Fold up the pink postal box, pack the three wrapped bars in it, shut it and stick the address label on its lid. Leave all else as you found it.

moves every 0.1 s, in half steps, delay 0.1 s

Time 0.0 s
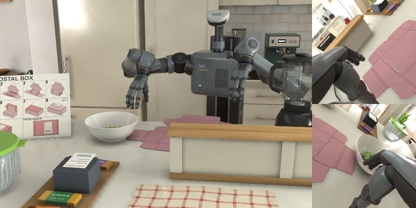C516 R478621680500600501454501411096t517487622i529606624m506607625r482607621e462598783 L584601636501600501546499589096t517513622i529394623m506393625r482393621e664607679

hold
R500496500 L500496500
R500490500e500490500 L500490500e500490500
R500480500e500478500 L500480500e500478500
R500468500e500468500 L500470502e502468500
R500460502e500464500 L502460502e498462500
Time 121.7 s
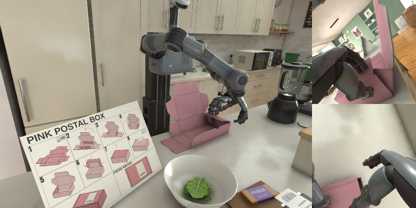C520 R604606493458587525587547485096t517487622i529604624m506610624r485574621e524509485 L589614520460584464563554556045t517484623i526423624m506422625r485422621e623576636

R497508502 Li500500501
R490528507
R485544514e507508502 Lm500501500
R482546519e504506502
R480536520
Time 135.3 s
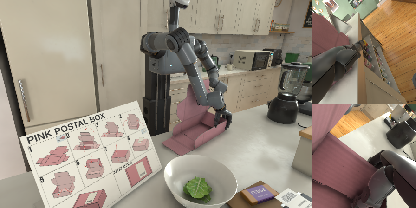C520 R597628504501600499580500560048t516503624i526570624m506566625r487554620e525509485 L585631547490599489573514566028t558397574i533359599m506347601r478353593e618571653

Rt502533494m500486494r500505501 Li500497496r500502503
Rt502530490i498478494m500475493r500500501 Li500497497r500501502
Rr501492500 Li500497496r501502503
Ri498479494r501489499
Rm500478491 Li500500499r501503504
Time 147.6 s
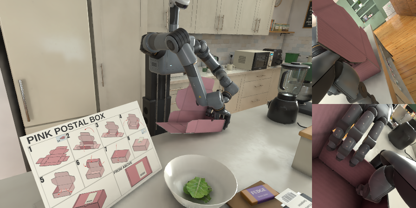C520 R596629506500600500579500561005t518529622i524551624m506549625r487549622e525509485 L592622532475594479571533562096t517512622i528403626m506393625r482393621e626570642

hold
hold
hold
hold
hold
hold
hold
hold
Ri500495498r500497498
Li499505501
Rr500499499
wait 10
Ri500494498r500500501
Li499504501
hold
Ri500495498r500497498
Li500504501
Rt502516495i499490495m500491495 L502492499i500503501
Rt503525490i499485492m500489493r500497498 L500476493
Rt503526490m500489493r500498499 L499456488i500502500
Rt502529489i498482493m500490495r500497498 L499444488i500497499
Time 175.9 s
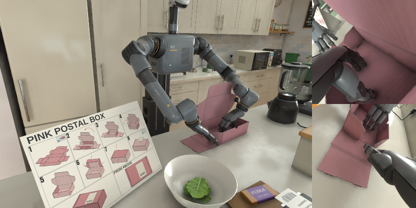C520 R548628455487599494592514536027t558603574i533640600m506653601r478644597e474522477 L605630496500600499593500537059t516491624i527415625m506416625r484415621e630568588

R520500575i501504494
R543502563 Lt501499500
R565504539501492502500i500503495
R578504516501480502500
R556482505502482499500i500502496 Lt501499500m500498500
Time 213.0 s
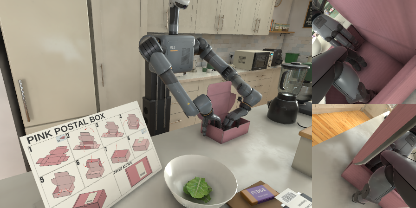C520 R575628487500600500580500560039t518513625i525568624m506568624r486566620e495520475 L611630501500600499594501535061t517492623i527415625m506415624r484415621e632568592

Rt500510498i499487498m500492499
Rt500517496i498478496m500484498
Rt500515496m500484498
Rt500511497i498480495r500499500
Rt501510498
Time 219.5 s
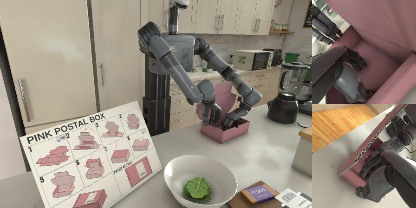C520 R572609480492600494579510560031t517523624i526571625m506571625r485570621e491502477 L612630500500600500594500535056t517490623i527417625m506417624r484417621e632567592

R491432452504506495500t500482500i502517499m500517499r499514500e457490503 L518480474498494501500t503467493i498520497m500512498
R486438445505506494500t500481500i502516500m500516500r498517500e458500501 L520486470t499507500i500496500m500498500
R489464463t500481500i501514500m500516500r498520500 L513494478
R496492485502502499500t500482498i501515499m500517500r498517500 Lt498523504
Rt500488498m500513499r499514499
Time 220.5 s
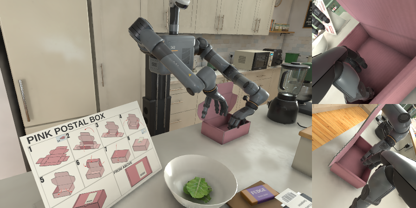C520 R570594469496600497582505557096t516487622i529607623m506607624r482606621e483500478 L616626494499600499593501538050t517486624i527420624m506420624r484420621e632565587

R496486485500502497500 L507500490
R494472472502504496500 L513500480
R489458453504506495500 L520500470
R496452448504506492500 L522500463
R521464474503506485500 L520500467
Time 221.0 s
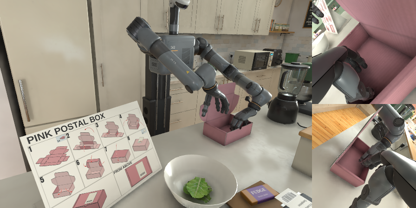C520 R568586460500600500584500554096t516487622i529606623m506607624r482606621e480499479 L620626488499600499593502537050t517486624i527420624m506420624r484420621e629562579

R547476502501506479500 L516500475
R557480515500506477500 L515500481
R556480518499506476500 L515500481
R550478512500508477500 L515500481
R545476506500510477500 L513500478
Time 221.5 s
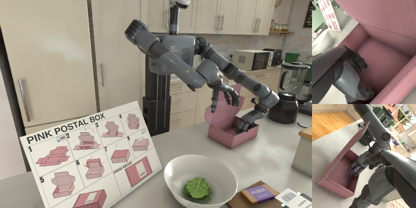C520 R582580462519598500586483549096t516487622i529606623m506607624r482607621e479504478 L624626482498600499593502537050t517486624i527420624m506420624r484420621e626558570

R543474507500508477500 L513500478
R542472506501508479500 L509492483
R539472505501510482500 L502472496
R536472505501512482500 L496456508
R535468503501512482500 L494450515
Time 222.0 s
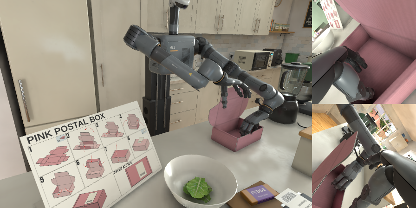C520 R594573463537593498585467541096t516487622i529606623m506607624r482607621e478509477 L626622479499600499593501537050t517486624i527420624m506420624r484420621e626556568

R531468501501512482500 L494450515
R526470498502512483500 L499448508502498499500
R522472493501514484500 L504450505
R521472491501514484500 L505448504501496502500e521482511
R521468491503514485500 L512446509501492502500
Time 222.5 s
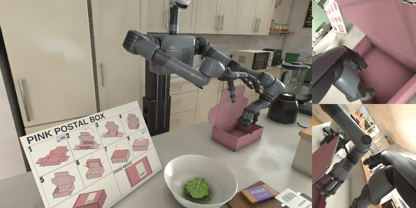C520 R602564462551586493583453530096t516487622i529606623m506607624r482607621e476514477 L626608481500600500592501539050t517486624i527420624m506420624r484420621e632553574

R523458487504520482500 L534436522502484499500
R521450481505528481500 L555426536502474496500
R513450478508530484500 L566426543503468498500
R503454475508530487500 L564430544503466498500
R493462470507530490500 L563430543503466498500
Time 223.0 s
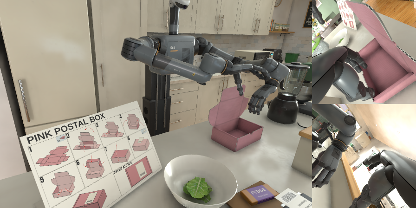C520 R608552457561578485579440508096t516487622i529606623m506607624r482607621e473521477 L638589489502600501581498558050t517486624i527420624m506420624r484420621e642548587

R484468469508528494500 L559432541502466499500
R475474471510526497500 L545436536499466498500
R471480475511526502500 L530444533496464501500
R465486477511524504500 L515452529494464502500e515486559
R458488481512522506500 L503458528492466503500
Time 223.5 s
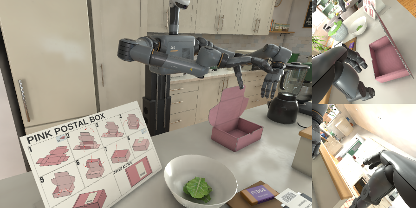C520 R602544448558578476576438482096t516487622i529606623m506607624r482607621e467518479 L650572499502600501557498582050t517486624i527420624m506420624r484420621e647544603

R452494484513520510500 L495462524490466503500
R448500487512518513500 L493462520490466503500
R444502492512516513500 L491464522490466503500
R442506499512514516500 L491464522490464503500
R438508504513510520500 L491464522490464503500
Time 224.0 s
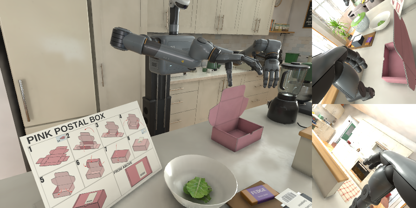C520 R587544445545586477577450461096t516487622i529606623m506607624r482607621e458506484 L649562505501600492527508596050t517486624i527420624m506420624r484420621e648542618

R434510510513508520500 L491464522491466504500
R431510515511506522500 L491464522489466506500
R429512519513504523500 L491464522490466503500
R425512524513500523500 L490464520490466503500
R434512525510498523500 L491468517491470504500
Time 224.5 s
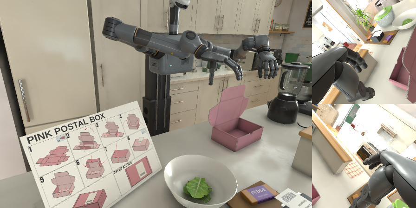C520 R568547449526596486582471452096t516487622i529606623m506607624r482607621e447497493 L647551511503598482494518598050t517486624i527420624m506420624r484420621e647539628

R464506515 L496482511494482502500
R492500503504500505500
hold
R503502498
hold
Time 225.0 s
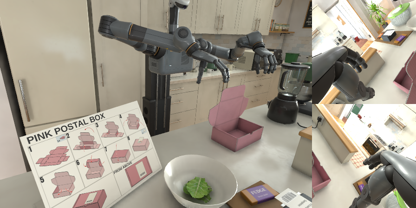C520 R560548452518598490585480451096t516487622i529606623m506607624r482607621e445497495 L646548512504598479483521596050t517486624i527420624m506420624r484420621e647539630

hold
R497498502 L497498502
R495498504
R497498502 L500500500
hold
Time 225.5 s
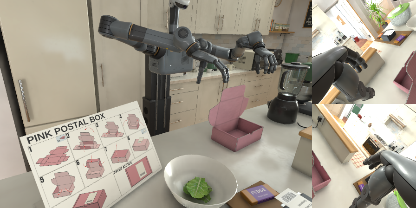C520 R560548452518598490585480451096t516487622i529606623m506607624r482607621e444497496 L646548513504598479483521596050t517486624i527420624m506420624r484420621e647539630

hold
hold
L498500501 B500500499
B499500495
B497500488
B496500480
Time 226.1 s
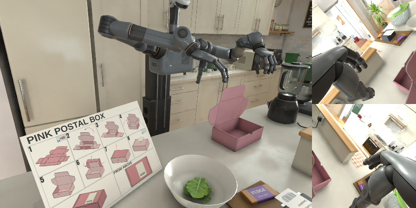C520 R559548452518598490584480451096t516487622i529606623m506607624r482607621e443497497 L645548512503598479484521596050t517486624i527420624m506420624r484420621e647539629

R494498499 L497498500 B495500473
B493500467
B491500461
R498500501 L497500500 B490500455
B490501450
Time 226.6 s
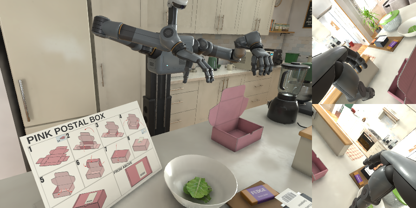C520 R539548452517598488578480441096t516487622i529606623m506607624r482607621e428497512 L632548501501598479495521598050t517486624i527420624m506420624r484420621e648539615

B488501445
B487501441
B486501436
R497498502 L497498502 B485501431
B484501427
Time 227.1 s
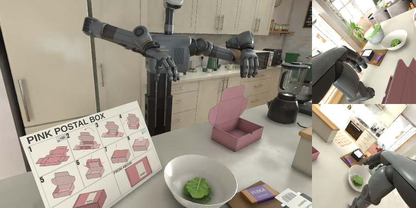C520 R502548458513598485563480425096t516487622i529606623m506607624r482607621e407497542 L604548484496598479517521596050t517486624i527420624m506420624r484420621e645539592

L498498501 B484501424
B483501422
B483502419
R501500502498502501500 B482502417
B482502416
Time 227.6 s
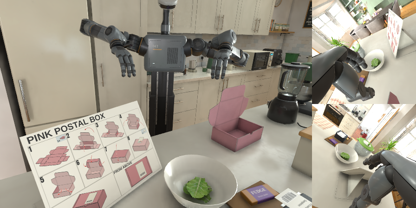C520 R458548478508598481538479410096t516487622i529606623m506607624r482607621e391497588 L563548473490598481545521587050t517486624i527420624m506420624r484420621e633539563

R500500503500500500500 B482502417
L501500502500502500500 B482502417
B482502418
L501498502500500500500 B482502419
L501498502 B482502420
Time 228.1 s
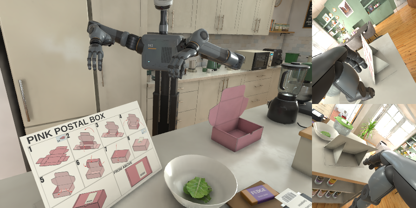C520 R418548513502598479507479402096t516487622i529606623m506607624r482607621e390497638 L517548476485598485570521568050t517486624i527420624m506420624r484420621e612539539

B483502422
B484502425
B484502428
B485502432
B486502436
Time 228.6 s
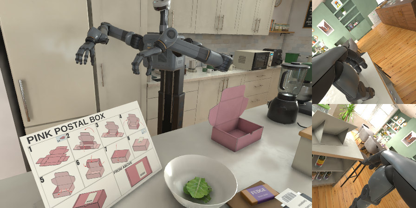C520 R394548555496598480478479405096t516487622i529606623m506607624r482607621e403497682 L477548491481598490587521544050t517486624i527420624m506420624r484420621e587539523

B487502440
L502500499 B488501444
R500500497 B489501449
B490501454
L503500498 B491501459
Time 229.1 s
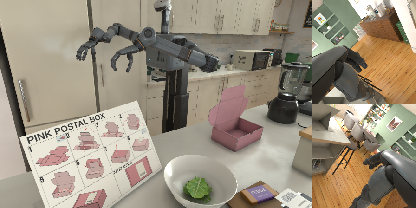C520 R385548590491598481458479412096t516487622i529606623m506607624r482607621e420497710 L452548509480598495595521524050t517486624i527420624m506420624r484420621e567539517

B493501465
B494501471
R500500497 B496501477
L500502497 B497501484
R500500497 B498501490
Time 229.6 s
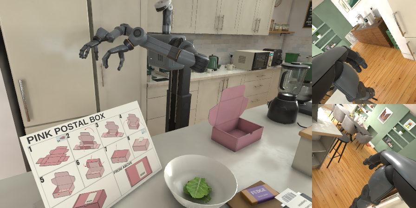C520 R383548608489598482448479417096t516487622i529606623m506607624r482607621e430497723 L440548520479598497597521514050t517486624i527420624m506420624r484420621e557539515

R500500497 B501501495
L502500499500498500500 B511501499
B524501499
B538501495
B548500489
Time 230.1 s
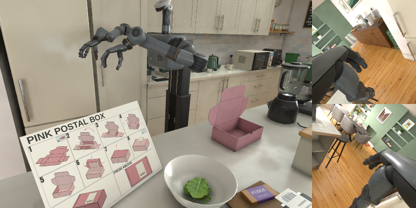C520 R379547605489598482449479417096t516487622i529606623m506607624r482607621e422497716 L437547517479598496596522515050t517486624i527420624m506420624r484420621e551539510

B554500489
B554499490
B550499491
B541499492
B528499495
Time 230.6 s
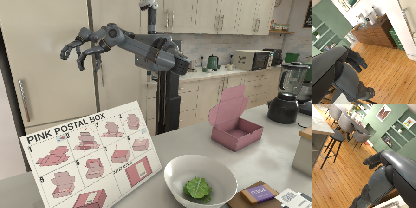C520 R352549589489598483448480417096t516487622i529606623m506607624r482607621e400497702 L410549501480598497597521514050t517486624i527420624m506420624r484420621e526539495

B514499495
L509494506
hold
B501499502
B503499503
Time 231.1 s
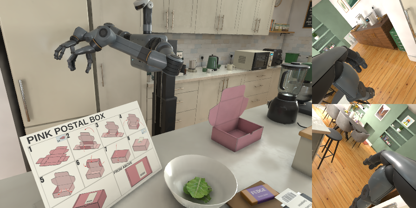C520 R349548589489598483446479418096t516487622i529606623m506607624r482607621e398497702 L405548500479598497597521512050t517486624i527420624m506420624r484420621e521539492

B504499503
B505499502
B506499501
B507499500
B507499500
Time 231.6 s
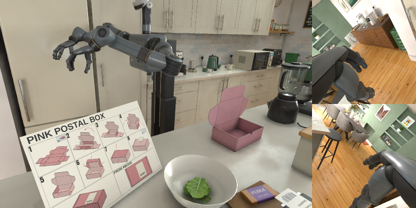C520 R346548586489598483447480418096t516487622i529606623m506607624r482607621e395497700 L402548498479598497597521513050t517486624i527420624m506420624r484420621e520539491

B507499500
B508499500
B509499500
B510499500
B510499501
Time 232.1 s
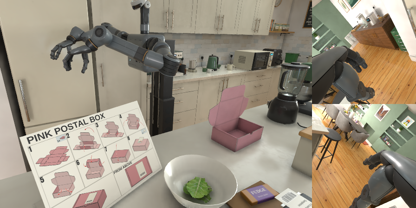C520 R342548584489598483447479418096t516487622i529606623m506607624r482607621e391497697 L398548495479598497597521513050t517486624i527420624m506420624r484420621e515539488

B510499501
B510499501
B510499501
B510499501
B511499501
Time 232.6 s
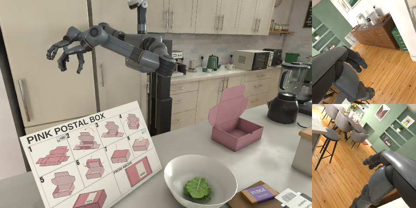C520 R338548582489598483447479418096t516487622i529606623m506607624r482607621e386497694 L394548493479598497597521513050t517486624i527420624m506420624r484420621e511539485

B511499500
B510499501
B510499501
B510499501
B510499500
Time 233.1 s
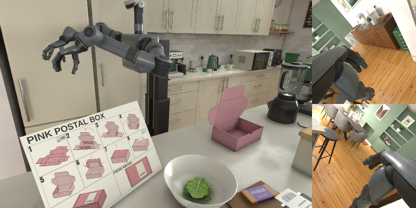C520 R333548579489598483447479418096t516487622i529606623m506607624r482607621e382497691 L389548490479598497597521513050t517486624i527420624m506420624r484420621e506539482

B509499501
B508499501
B508499500
B507499500
B506499500
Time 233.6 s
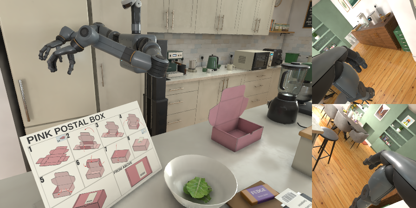C520 R329548576489598483447479418096t516487622i529606623m506607624r482607621e378497689 L385548487479598497597521513050t517486624i527420624m506420624r484420621e502539480

B506499500
B505499499
B504499500
B503499500
B503499499
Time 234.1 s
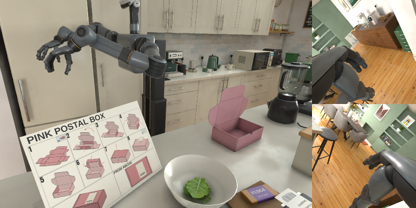C520 R326548574489598483447479418096t516487622i529606623m506607624r482607621e375497687 L383548485479598497597521513050t517486624i527420624m506420624r484420621e500539479

hold
hold
hold
B500500500
hold
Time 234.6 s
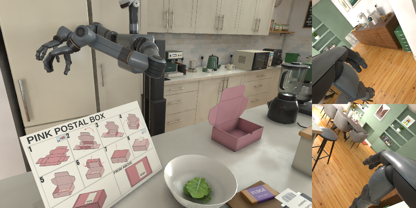C520 R326548574489598483447479418096t516487622i529606623m506607624r482607621e375497687 L382548485479598497597521513050t517486624i527420624m506420624r484420621e500539478

hold
hold
hold
hold
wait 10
Le510478497
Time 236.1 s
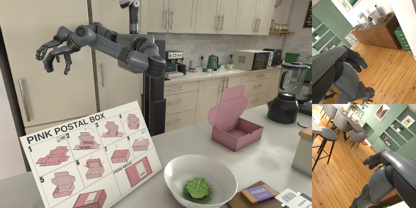C520 R326548574489598483447479418096t516487622i529606623m506607624r482607621e375497687 L382548485479598497597521513050t517486624i527420624m506420624r484420621e500539478

Le516448495
Le519428495
L501500502e522426499
Re501500502 Le517430502
Le514436505
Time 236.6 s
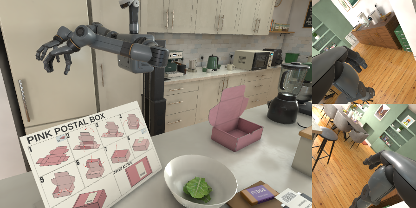C520 R326548574489598483447479418096t516487622i529606623m506607624r482607621e375497687 L382548485479598497597521513050t517486624i527420624m506420624r484420621e505521478

Le509448506
Le505454506
hold
hold
hold
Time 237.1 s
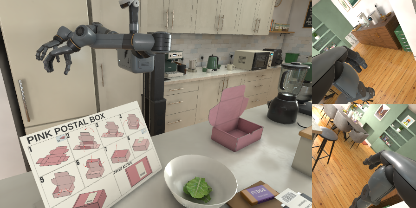C520 R326548574489598483447479418096t516487622i529606623m506607624r482607621e375497687 L382548485479598497597521513050t517486624i527420624m506420624r484420621e506512479

hold
hold
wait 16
B496500500
B485500500
B470500499
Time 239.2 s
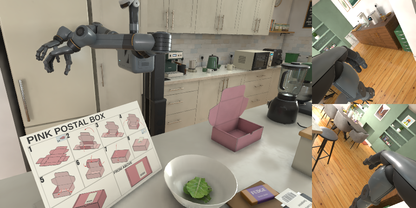C520 R327549574489598483447480418096t516487622i529606623m506607624r482607621e377497688 L384549485480598497597521513050t517486624i527420624m506420624r484420621e509512480

B457500497
B449500496
B446501496
B448501496
B456501498
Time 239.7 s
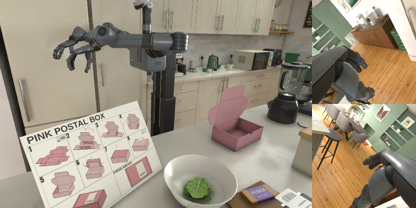C520 R352547591488598482447479418096t516487622i529606623m506607624r482607621e400497703 L408547502479598497597522513050t517486624i527420624m506420624r484420621e530512495

B468501500
B484500501
hold
hold
hold
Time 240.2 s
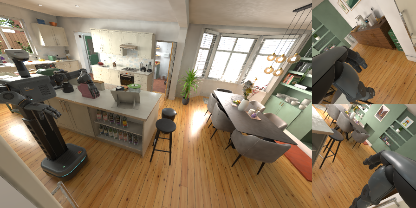C529 R314632408520598503597479515096t516487622i529606623m506607624r482607621e196580369 L342632509516598486426521563050t517486624i527420624m506420624r484420621e264596605

hold
hold
hold
hold
hold
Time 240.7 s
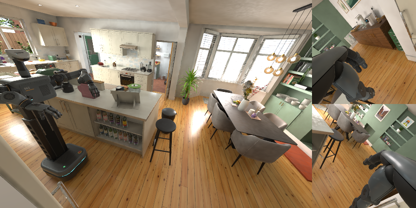C529 R313631408521598503597479516096t516487622i529606623m506607624r482607621e197580368 L341631510516598486425521563050t517486624i527420624m506420624r484420621e263596605

hold
hold
hold
Re500512496
Re501520494
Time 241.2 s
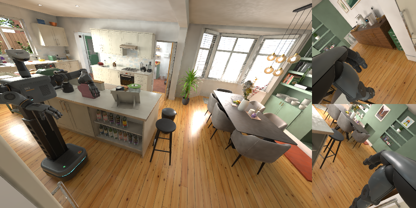C529 R313631408521598503597479516096t516487622i529606623m506607624r482607621e197581368 L341631510516598486425521563050t517486624i527420624m506420624r484420621e263596605

Re501522494
Re501520494
Re501522494
Re501522494
Re503524494
